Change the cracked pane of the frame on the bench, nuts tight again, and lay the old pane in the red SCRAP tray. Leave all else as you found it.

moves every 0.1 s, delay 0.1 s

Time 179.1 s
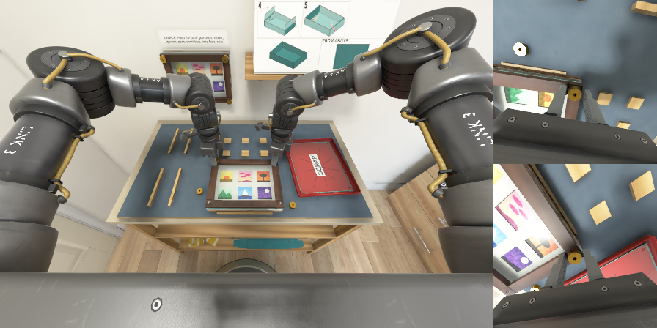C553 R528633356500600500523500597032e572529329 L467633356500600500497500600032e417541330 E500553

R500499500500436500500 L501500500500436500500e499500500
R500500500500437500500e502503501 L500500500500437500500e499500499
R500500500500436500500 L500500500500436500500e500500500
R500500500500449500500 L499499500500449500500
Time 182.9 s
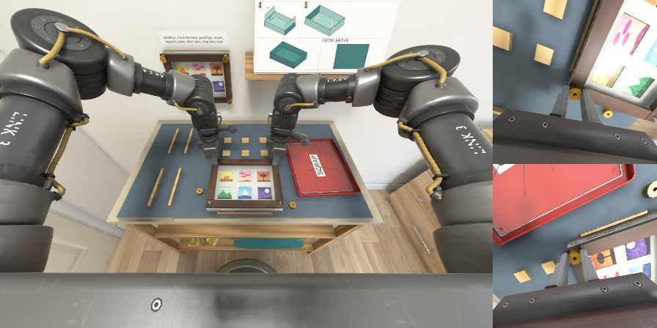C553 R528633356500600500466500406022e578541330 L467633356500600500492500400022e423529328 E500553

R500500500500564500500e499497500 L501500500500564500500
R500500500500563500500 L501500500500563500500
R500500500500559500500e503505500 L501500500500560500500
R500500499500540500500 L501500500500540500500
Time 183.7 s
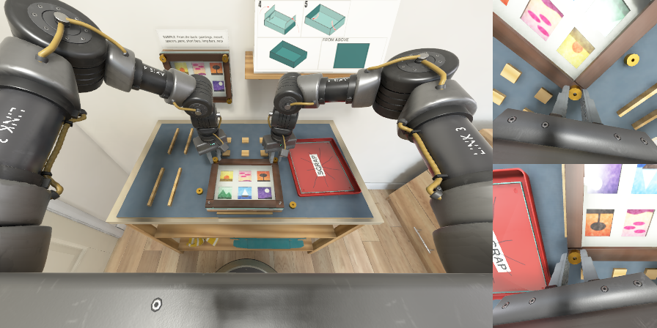C553 R528633356500600500403500477022e578542330 L467633356500600500412500452022e425526328 E500553

R500500499500499500510 L500500499500500500510
hold
hold
R500500500
R500500500500487500500 L500500500500487500500
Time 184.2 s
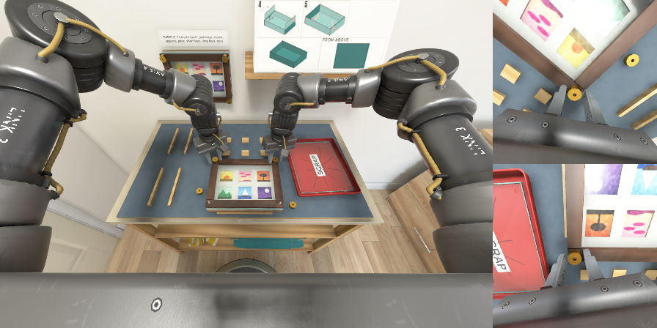C553 R528633356500600500403500476032e578542330 L467633356500600500412500452032e425526328 E500553

R500500500500465500500 L500500500500465500500
R500500500500446500500 L500500500500446500500
R499499500500438500500e495485499 L499500500500438500500
R499500500500437500500 L499500500500437500500
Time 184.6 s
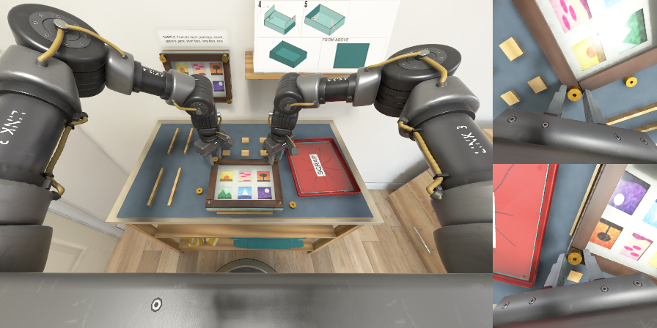C553 R528633356500600500425500434032e578540330 L467633356500600500444500417032e423528328 E500553

R500500500500436500500 L500500500500436500500
R501500500500437500500 L501500500500437500500
R501499500500437500500e493484498 L501500500500437500500
R500499500500436500500 L501500500500437500500
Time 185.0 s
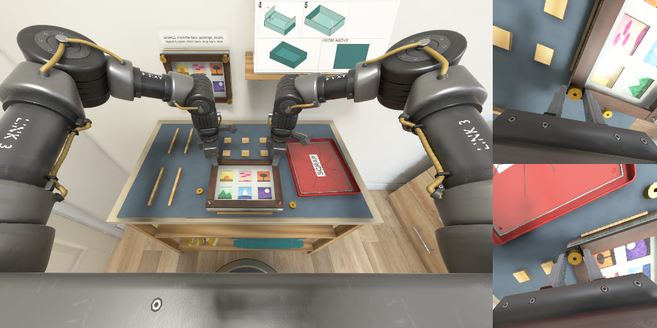C553 R528633356500600500508500400032e575534329 L467633356500600500534500406032e419535329 E500553

R500500499500436500500 L500500500500436500500
R500500500501436500500 L500500500500436500500
R500500500500436500500e497494499 L500500500500436500500e497508500
R500499500500437500500e500500500 L500500500500437500500e499502500
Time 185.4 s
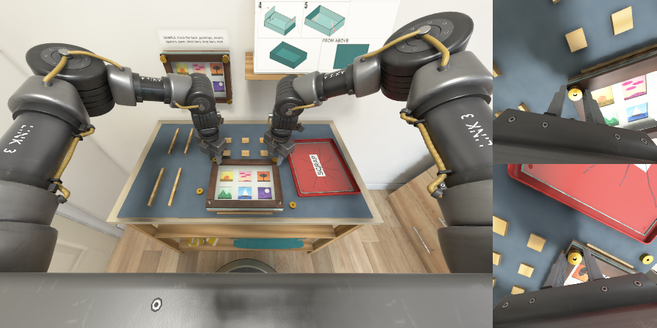C553 R528633356500600500580500440032e572530329 L467634356500600500593500463032e418541330 E500553

R500500499500437500500 L500499500500437500500
R500500500500437500500e502500500 L500499500500436500500e501499500
R500500500500436500500 L500500499500436500500
R500500500500437500500e503503500 L500500500500437501500e503496501
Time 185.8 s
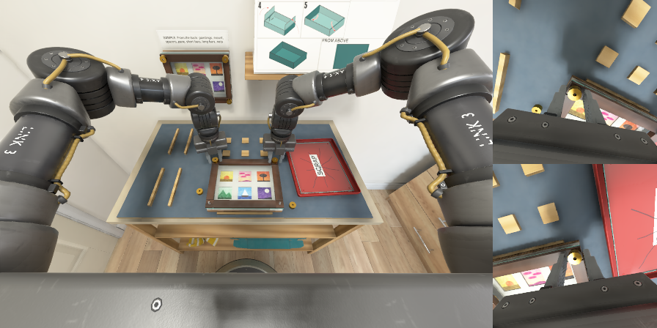C553 R528634356500600500600500508032e572530329 L467633356500600500594500534032e417541330 E500553

R501500500500436500500 L501500500500436500500e501500500
R500500500500436500500e502502500 L501500500500436500500e502496500
R500499500500436500500 L500500499500437500500
R499500499500437500500e502501500 L499500500500437500500e500500500
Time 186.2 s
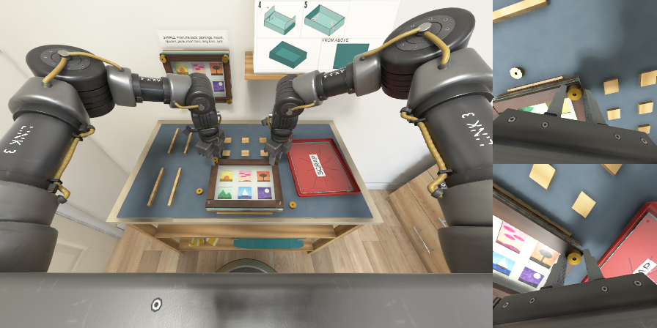C553 R528633356500600500560500580032e572529329 L467633356500600500537500593032e417540330 E500553

R500500499500436500500e501501500 L499500500500436500500e501500501
R500500500500437500500e502503501 L500500500500436500500e501497499
R501500500500436500500e500499500 L501499499500436500500e501498500
R500500500500437500500e500500500 L501500500500437500500
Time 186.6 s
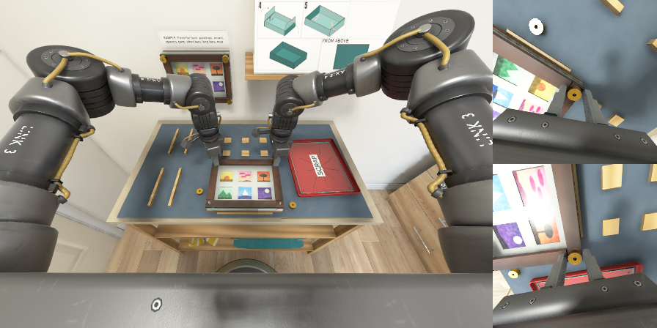C553 R528634356500600500481500598032e572530329 L467634356500600500456500590032e417540330 E500553

R500499500500437500500 L500499500500437500500e501499500
R500500500500449500500 L499501500500449500500
R500500500500471500500 L499500500500471500500
hold
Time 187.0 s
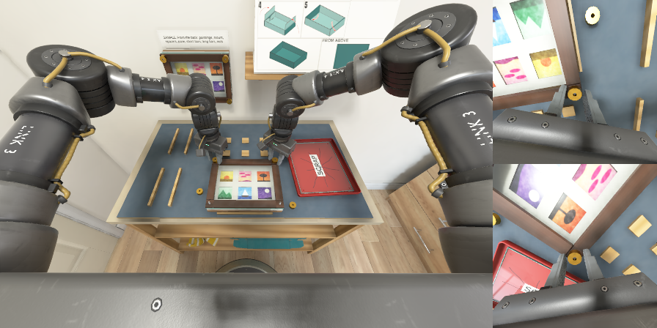C553 R528634356500600500418500557032e571528329 L467633356500600500406500534032e417541330 E500553

hold
R500500500500500500468 L500500499500501500468
hold
hold
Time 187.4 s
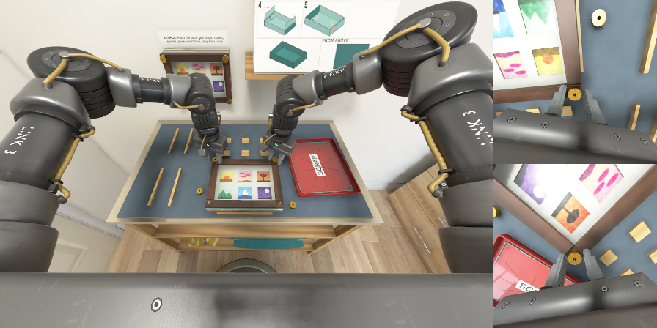C553 R528633356500600500417500556031e571528328 L467633356500600500406500533032e417541330 E500553

hold
hold
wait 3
R500500500500524500500 L500500500500523500500e504494500
R500500500500547500500 L500500500500546500500
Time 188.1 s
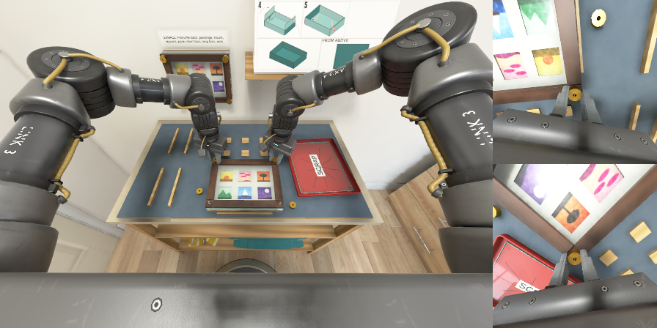C553 R528634356500600500417500556022e571528329 L467633356500600500406500533022e417541330 E500553

R500500500500562500500 L500500500500562500500e506485499
R500500500500563500500 L500500500500563500500
R500500500500564500500 L500500500500564500500
R500500500500564500500 L500500500500564500500e509487499
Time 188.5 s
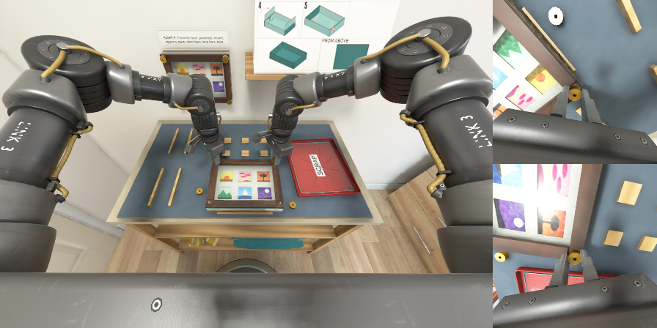C553 R528634356500600500482500598022e575534330 L467634356500600500457500590022e419535329 E500553

R500500500500563500500 L500500500500563500500
R500500500500564500500 L500500500500564500500
R500500500500564500500 L500500500500564500500
R500500500500563500500e505511501 L500500500500564500500e505494499
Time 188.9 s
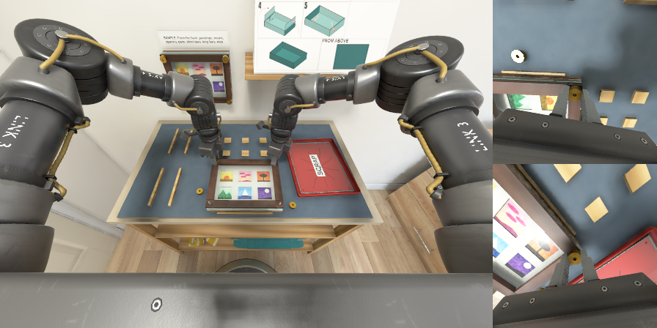C553 R528634356500600500553500585022e577538330 L467634356500600500529500596022e421532329 E500553

R500500500500564500500e502502500 L500500500500564500500e501500500
R500500500500563500500 L500500500500563500500
R500500500500564500500e501499500 L500500500500563500500e499501500
R500500500500564500500e501500500 L500500500500564500500
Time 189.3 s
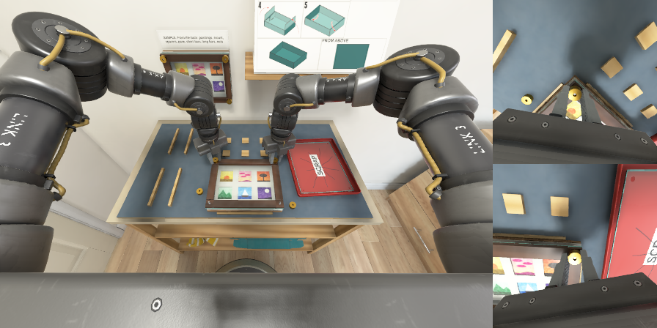C553 R528634356500600500598500518022e578541330 L467634356500600500590500543022e423530329 E500553

R500500500500563500500e499497500 L500500500500564500500e499502500
R500500500500563500500e500500500 L500500500500564500500
R500500500500564500500e501501500 L500500500500563500500e497502500
R500500500500564500500e500500500 L500500500500563500500e499500500
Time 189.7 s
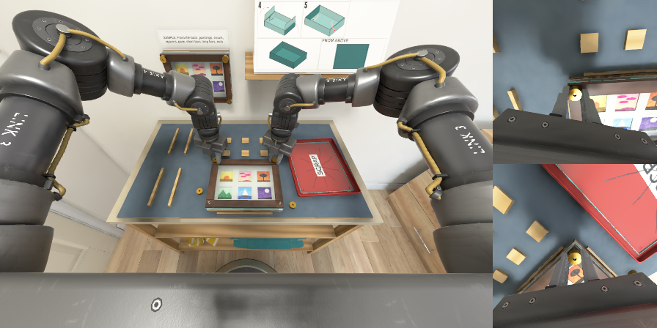C553 R528634356500600500572500431022e578541330 L467634356500600500588500452022e423529328 E500553

R499500500500563500500e500500500 L499500500500563500500e497505501
R499500500500563500500e499498500 L499500500500564500500
R499500500500564500500 L499500500500564500500e499500500
R499500500500564500500e499499500 L499500500500564500500e501500500
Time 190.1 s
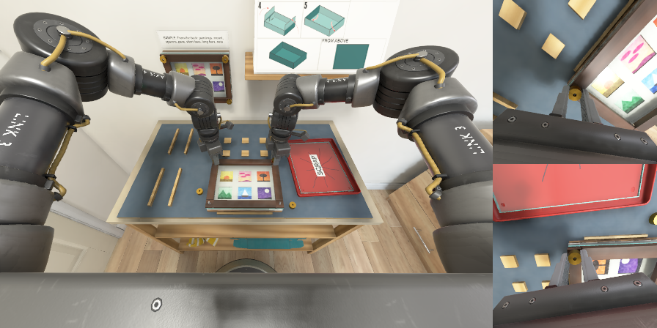C553 R528634356500600500508500400022e578541330 L467634356500600500533500406022e423530329 E500553

R500500500500564500500 L499500500500563500500e498502500
R500500500500563500500e498497500 L499500500500563500500
R500500500500564500500 L499500500500564500500
R500500500500559500500e501502500 L499500500500560500500
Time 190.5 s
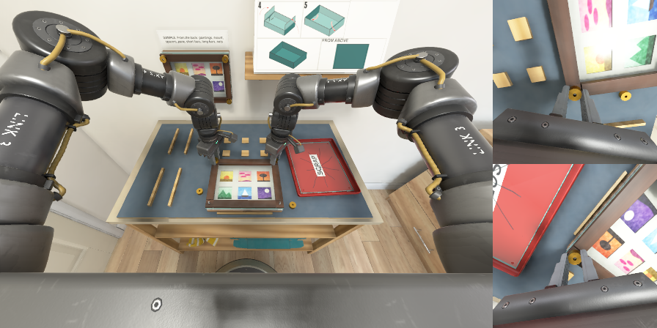C553 R528634356500600500424500435022e578541330 L467634356500600500444500417022e424529328 E500553

R500500500500541500500 L499500500500541500500
R499500500500519500500 L499500500500519500500
hold
R500500500 L500500500
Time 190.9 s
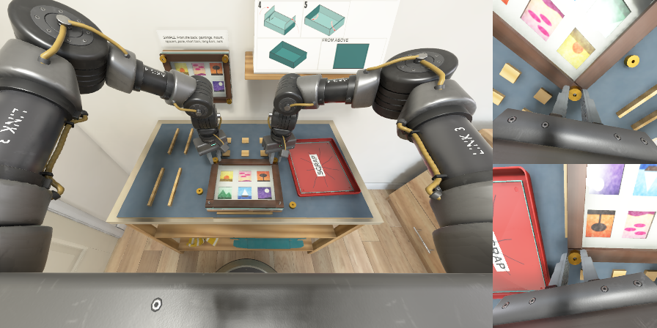C553 R528634356500600500403500476022e578542330 L467634356500600500412500452022e425526328 E500553

hold
R500500500500500500510 L500500500500499500510
hold
L500500500500500500500
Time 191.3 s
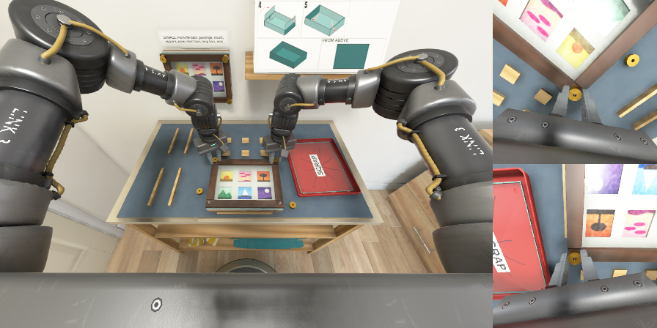C553 R528634356500600500403500476022e578542330 L467634356500600500412500452023e425526328 E500553

hold
R500499499500487500500 L500499500500488500500
R500499499500465500500 L500499500500465500500
R500499500500446500500 L500500500500446500500
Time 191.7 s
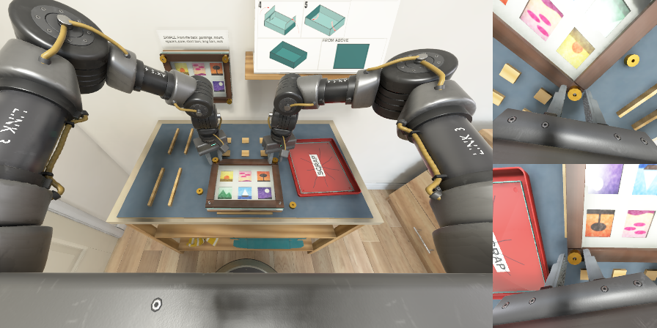C553 R528634356500600500406500467032e578541330 L467633356500600500417500444032e424527328 E500553

R500500500500438500500e494486499 L500501500500438500500
R500500500500436500500 L500500500500436500500
R500500500500436500500 L500500500500436500500
R500499500500436500500 L500499500500436500500
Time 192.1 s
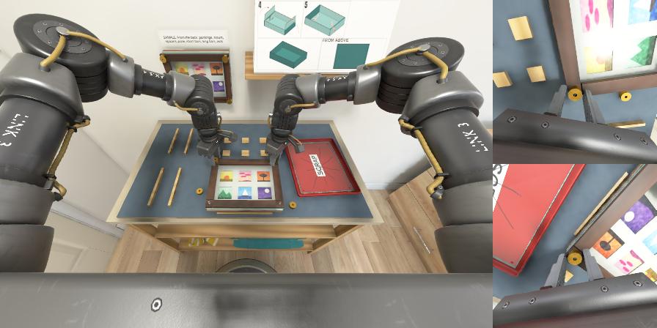C553 R528634356500600500458500409032e576536330 L467633356500600500483500401032e421533329 E500553

R500500500500437500500e493484498 L500500500500437500500
R500500500500437500500 L500500500500437500500
R500500499500436500500 L500500500500436500500
R500499500501437500500e496492499 L500500499500436500500e495511500
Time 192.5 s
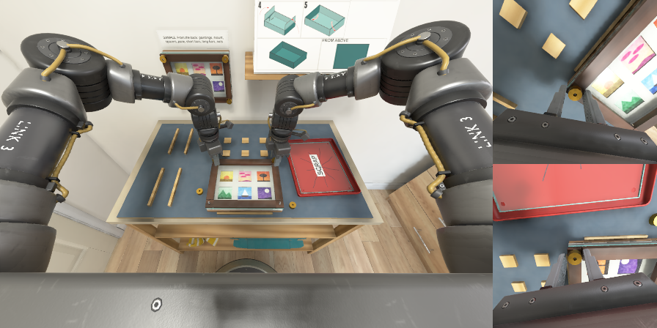C553 R528634356500600500539500408032e573531329 L467634356500600500562500421032e418539329 E500553

R500499500500437500500 L500500500500437501500
R500500500500436500500e500501500 L501500499500437501500e501502501
R500500500500436500500 L500500500500437500500
R500501499500436500500e503503500 L500500500500436500500e500497500
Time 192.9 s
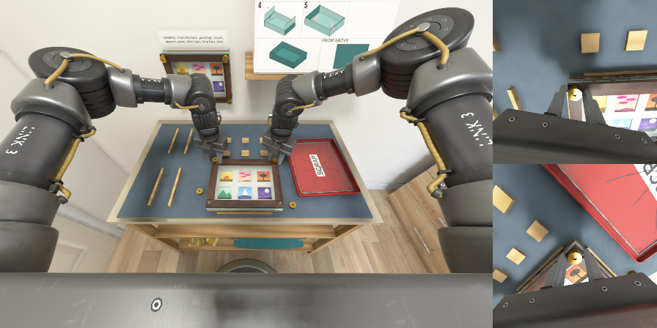C553 R528634356500600500595500468032e572530329 L467634356500600500600500493032e417541330 E500553

R500499500500437500500e501501500 L500500500500436500500
R500500499500436500500e502502500 L500499500500436501500e503496501
R500500500500436500500e501499500 L500499500500436500500e500499500
R500500500500436500500e500499500 L500500500500436500500e501498500
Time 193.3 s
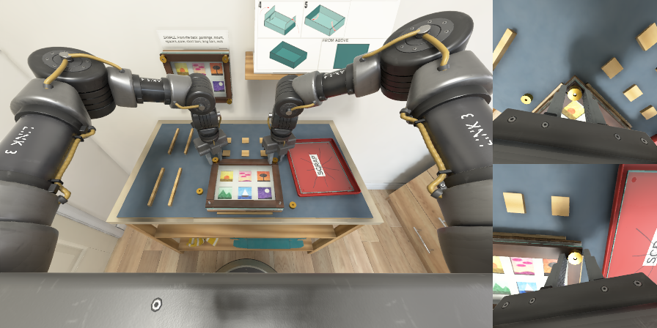C553 R528634356500600500587500549032e573530329 L467634356500600500572500570032e418541330 E500553

R500500500500437500500e501502500 L500500499500437500500e500500500
R500500500500437500500 L500500499500437500500
R500500500500436500500e501500500 L500500500500436500500e500499500
R500499500500436500500 L500500500500436500500
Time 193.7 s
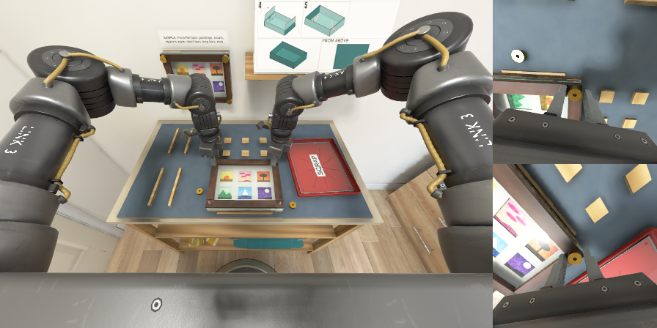C553 R528634356500600500533500594032e573530329 L467634356500600500507500600032e417541330 E500553

R500500500500437500500e501501500 L500500500500437500500e502495500
R500500500500437500500 L501500499500437500500
R500500500500436500500 L500499500500436500500e503497500
R500499500500448500500e495492499 L500499500500448500500e501498499
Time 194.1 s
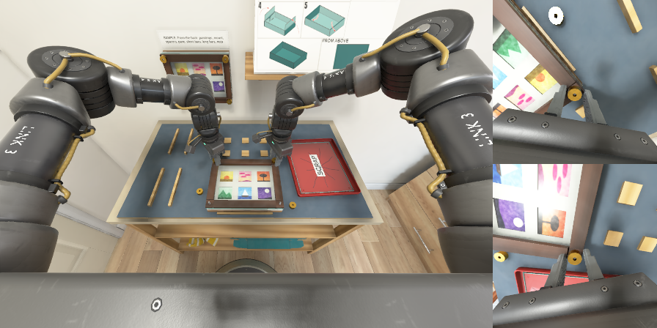C553 R528634356500600500443500582032e571528329 L467634356500600500424500564032e417541330 E500553

R500500499500471500500 L499500500500471500500
hold
R501500500
R501500501500500500468 L500500500500500500468
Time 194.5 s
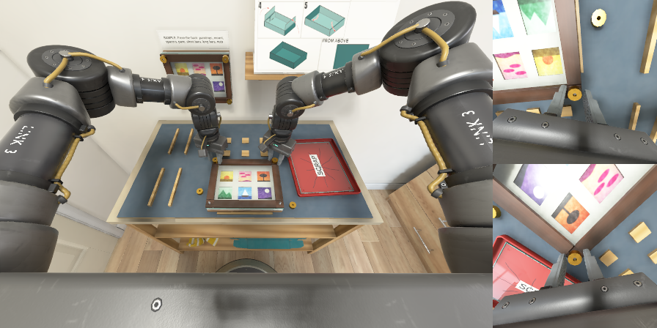C553 R528634356500600500417500556032e571528329 L467634356500600500406500533032e418541330 E500553

R500499500
hold
hold
hold
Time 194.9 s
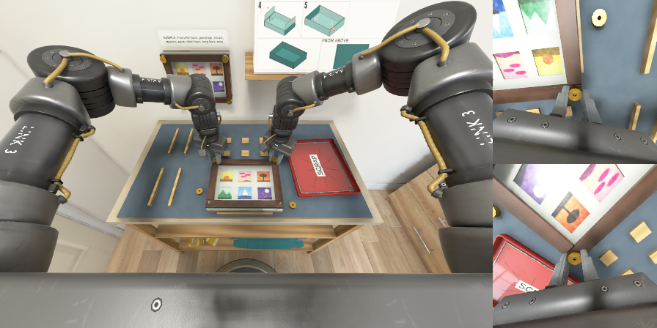C553 R528634356500600500417500556023e571528328 L467634356500600500406500533022e417541330 E500553

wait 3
R500500500500524500500 L500499500500524500500
R500500500500547500500 L500499500500547500500e503488499
R500500500500562500500 L500499500500562500500
R500500500500563500500 L500499500500563500500
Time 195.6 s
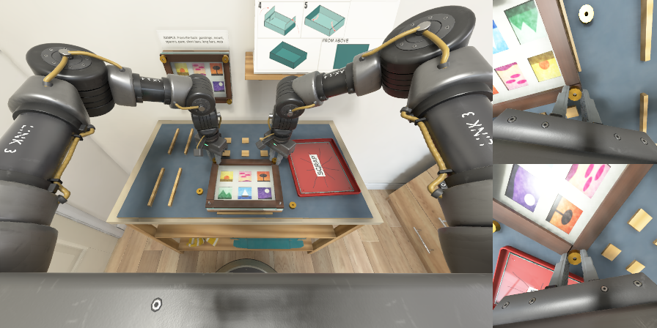C553 R528634356500600500436500577022e572529329 L467634356500600500418500558022e418539330 E500553

R500500500500563500500 L500499500500563500500e508487499
R499500500500564500500 L500499500500564500500
R499500500500564500500 L500499500500564500500
R499500500500564500500 L500499500500563500500e508485498
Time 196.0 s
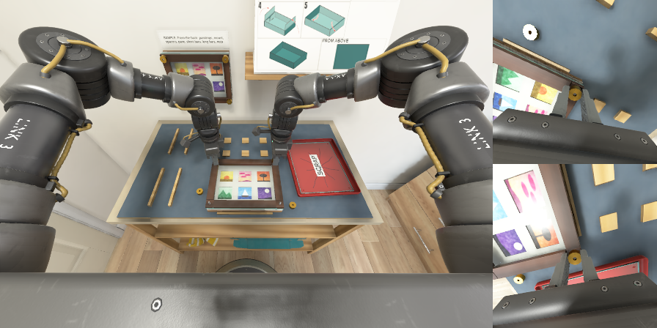C553 R528634356500600500514500599022e575535330 L467634356500600500487500599022e421534329 E500553

R499500500500563501500 L500499500500563500500e505492499
R500500500500563501500 L500499500500564500500
R500499500500563500500e503505500 L500499500500563500500e500500500
R500499500500564500500e501501500 L500499500500564500500
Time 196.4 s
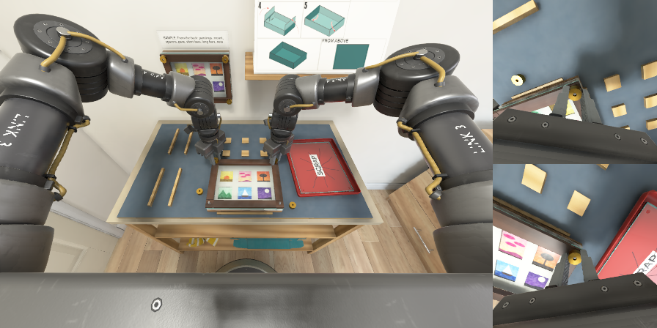C553 R528634356500600500588500548022e578541330 L467634356500600500573500569022e423530329 E500553

R500499500500564500500e500500500 L500499500500564500500e499502500
R500499500500563500500e499499500 L500499500500564500500
R500499500500564500500e500499500 L500499500500564500500e498502500
R500499500500564500500e499498500 L500499500500564500500
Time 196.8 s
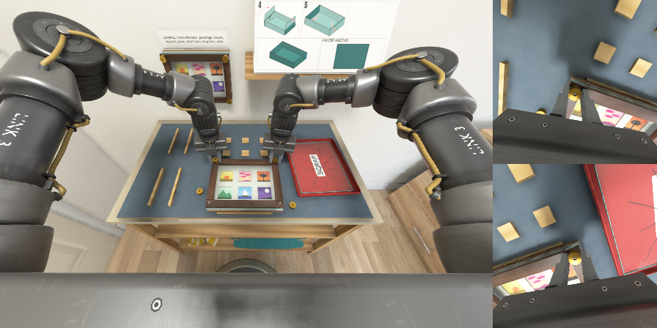C553 R528634356500600500597500477022e578541330 L467634356500600500600500502022e423530329 E500553

R500499500500564500500 L500499500500564500500e498501500
R500499500500564500500e500498500 L500499500500564500500e497502500
R500499500500564500500 L500499500500564500500
R500499500500565500500e498496500 L500499500500564500500e499500500
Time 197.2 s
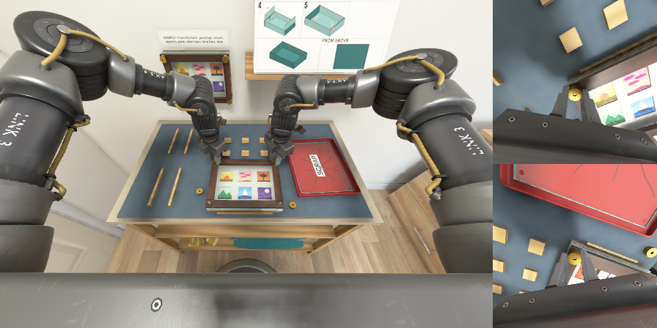C553 R528634356500600500539500408023e578541330 L467634356500600500562500421023e423530328 E500553

R499500500500566500500 L499499499500565500500
R500500500500566500500e498497500 L500500500500565500500e498501500
R500500500500565500500e499500500 L500500500500565500500e501500500
R500500500500560500500e498498500 L500500500500561500500
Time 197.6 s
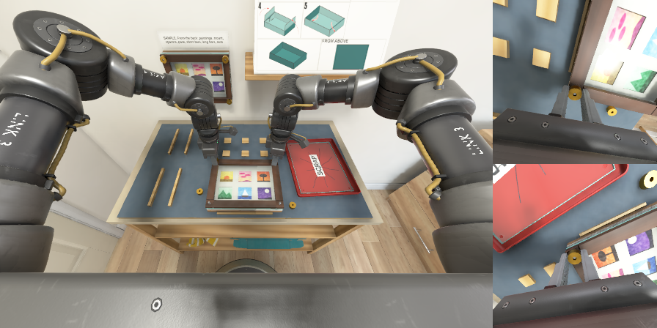C553 R528634356500600500457500410024e578541330 L467634356500600500483500401024e423530329 E500553

R500500500500542500500 L500500500500543500500
R500500499500520500500
L500500500500505500500
L500500500
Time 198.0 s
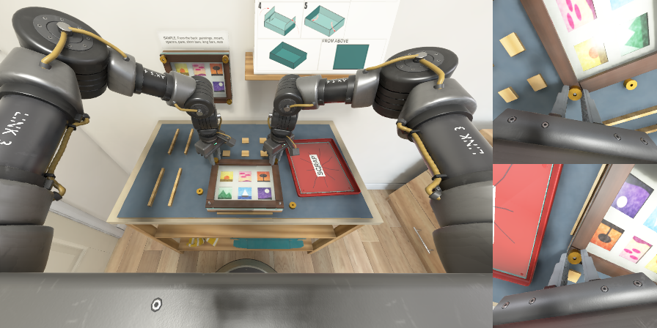C553 R528634356500600500421500438023e578541330 L467634356500600500440500420023e424529328 E500553

hold
R500500499500500500517 L500500500500500500517
hold
hold
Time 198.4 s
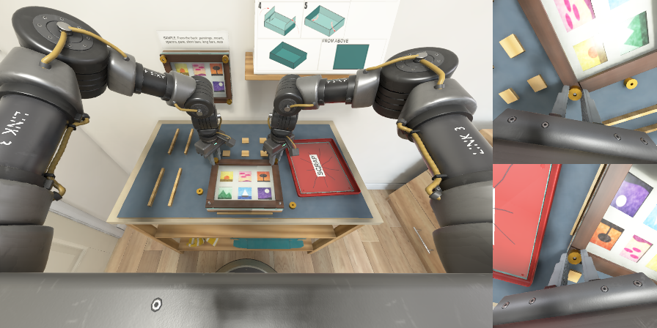C553 R528634356500600500421500439027e578541330 L467634356500600500439500421033e424529328 E500553

hold
hold
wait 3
R499492500 L499492499
R500484499500497500500 L499484499500499500500
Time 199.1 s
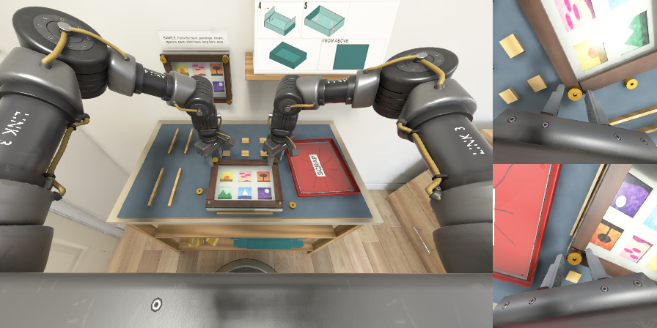C553 R528634355500600500421500439040e578541330 L467634356500600500439500421040e424529328 E500553

R502479493500484500500 L497479495500494500500
R505480485500468500500e508478495 L496480490500488500500
R508485476500453500500e511478494 L493485483500482500500
R510489469500444500500e514480493 L491489479500478500500
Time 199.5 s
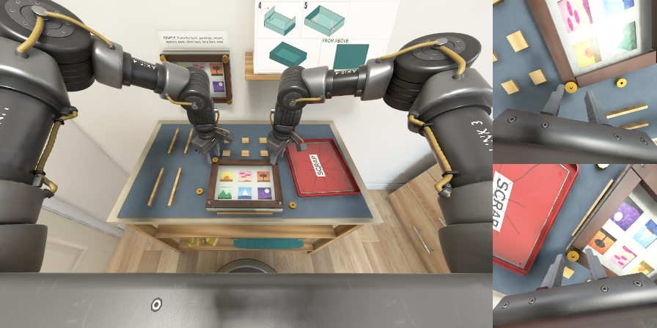C553 R529627352500600500440500420040e580536329 L466627354500600500448500415040e421524327 E500553

R511494464499440500500e516484493 L488494476500477500500
R512496463500440500500e515484492 L488497475500477500500
R512498462500439500500e514488493 L488498474500477500500
R512499462500439500500e513491494 L488499474499477500500
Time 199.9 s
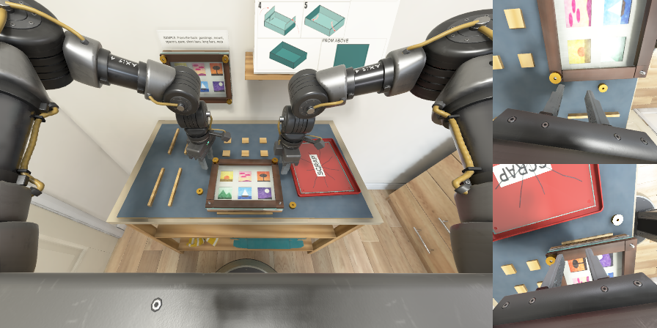C553 R534624337500600501523501403040e587527326 L461624343500600501479501402040e412522324 E500553

R512501462499439499500e511494496 L489501474499477500500
R512503463499440499500e509497497 L488504475500477500500
R510507465500440500500e507500498 L488507476500477500500
R510510467500440500500e505503499 L489510477500477500500
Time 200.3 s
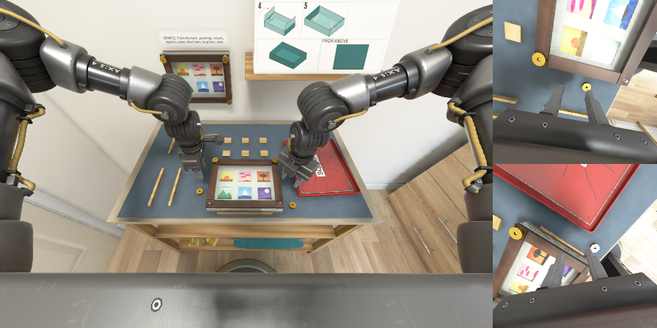C553 R538626323500600500586500449040e591526324 L456626334500600501509501400040e405524323 E500553

R509516469500441500500e503510502 L491516479499477500500
R508520474499445500500e501517504 L492521482499479500500
R505522483499457500500e499520505 L494522489500483500500
R503521491500471500500e500519505 L497521494500489500500
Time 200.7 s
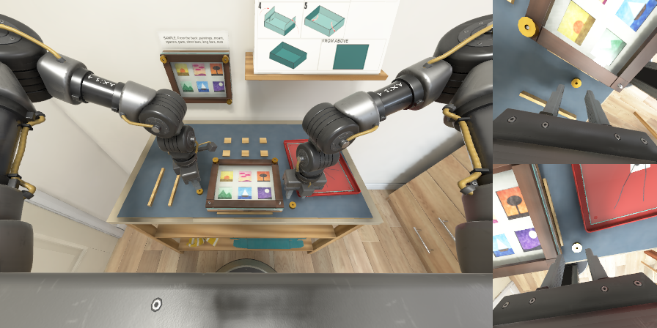C553 R541632313500600500599500517040e591531326 L453633327500600500536500407040e402530324 E500553

R501514496500484500500e499512503 L499514497
L500505499500498500500
hold
L500499500
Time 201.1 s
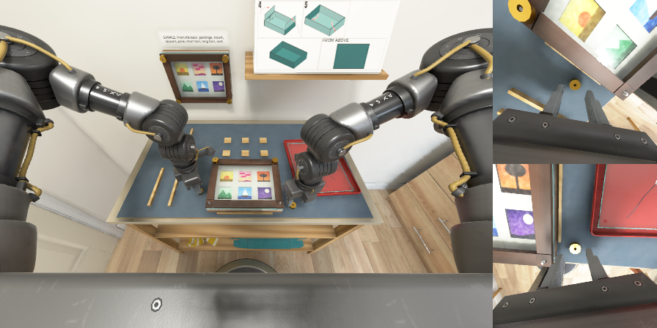C553 R541636312500600500595500531040e591534326 L453636326500600500541500409040e402532324 E500553

hold
R500504501 L500504500
R500510501 L500510500
R500517500 L500517500
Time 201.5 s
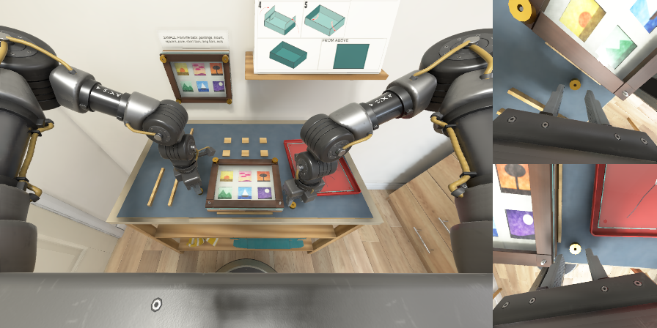C553 R541637312500600500595500531040e591535327 L453637326500600500541500409040e403533325 E500553

R500520500 L500521500
R501520500 L501520500
R500516500 L500516500
R500511500 L500510500
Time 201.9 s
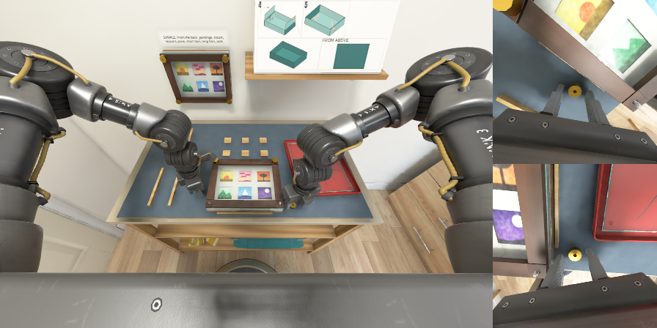C553 R542644312500600500595500531040e591541327 L453644326500600500541500409040e403538325 E500553

hold
hold
hold
R500500499500500500460 L500500500500500500460
hold
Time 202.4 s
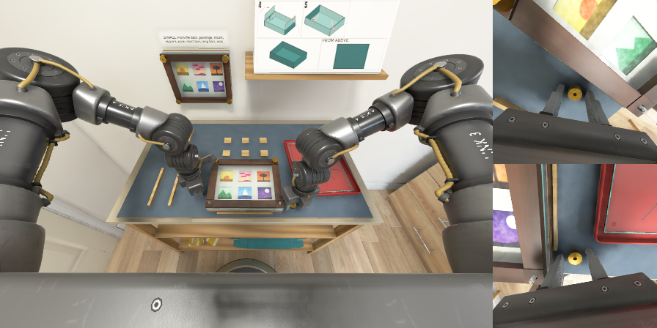C553 R541646312500600500595500531040e590543328 L453646326500600500541500409040e403541326 E500553

R500500500
hold
hold
hold
